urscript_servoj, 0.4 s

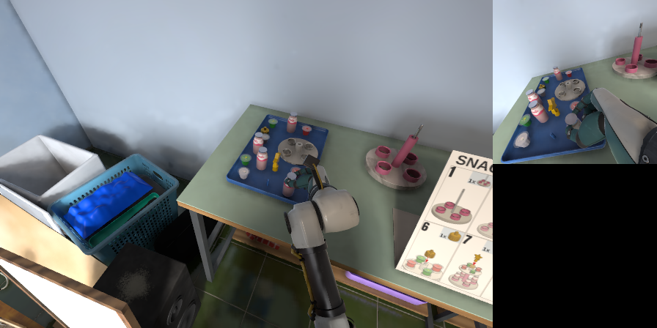R joints 10 7 122 -9 -67 79, 543 -280 78, 65 39 -65, 52 -86 0, 12, tips 15 28 124, 15 67 125, 6 43 71, -10 40 64, -21 39 58. Torso joints 236. Base. Head -14 37. Camera 146 -32 575, 68 -19 -71, -24 -97 3
servoj([0.1707, 0.1204, 2.1371, -0.1514, -1.1711, 1.3749])
rq_move(222)
set_thumb([0.015, 0.028, 0.124])
set_index([0.015, 0.067, 0.125])
set_middle([0.006, 0.043, 0.071])
set_ring([-0.010, 0.040, 0.064])
set_little([-0.021, 0.039, 0.058])
set_torso([0.236])
set_base([0.000, 0.000, 0.0000])
set_head([-0.2456, 0.6492])

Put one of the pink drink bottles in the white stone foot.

servoj([0.2862, 0.0447, 2.1767, -0.3294, -1.3461, 1.4212])
rq_move(255)
set_thumb([0.016, 0.039, 0.120])
set_index([0.017, 0.056, 0.122])
set_middle([0.006, 0.044, 0.067])
set_ring([-0.010, 0.040, 0.059])
set_little([-0.020, 0.040, 0.055])
set_head([-0.2439, 0.6491])
